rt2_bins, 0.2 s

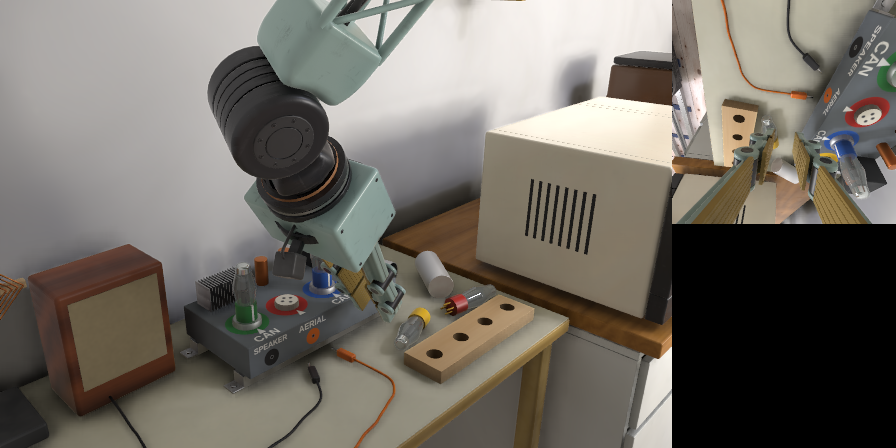R 793 388 83, 15 -57 -81, 99 14 9, 30. Base. Camera 319 905 469, 67 -64 -38, -69 -72 -1

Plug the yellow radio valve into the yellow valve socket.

0 127 115 129 120 134 138 200 128 128 128
